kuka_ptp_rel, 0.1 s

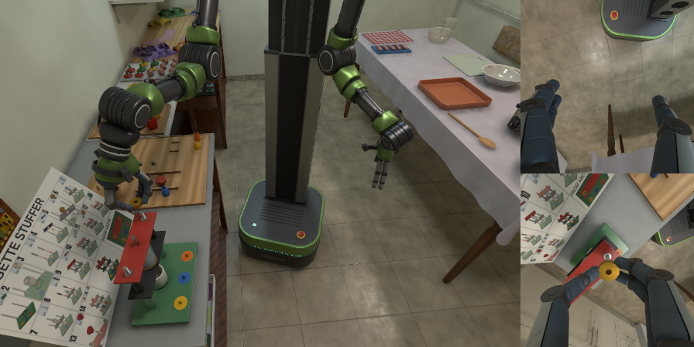R joints 0 31 74 -14 -68 -158, 707 -251 279, -2 0 -100, -93 37 2, 19, tips 0 -18 145, 12 18 146, -12 17 146. L joints 47 -18 90 -28 -100 -45, 170 390 24, 0 0 -100, -100 0 0, 126, tips 0 75 145, 12 -74 147, -12 -74 147. Torso joints 816. Base. Camera 1054 168 809, -68 -20 -70, -26 97 -2

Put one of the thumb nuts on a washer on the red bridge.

R: PTP_REL {A1 -0.02, A2 -0.03, A3 -0.92, A4 -0.12, A5 0.92, A6 0.29}
R: GRIP(4.0)
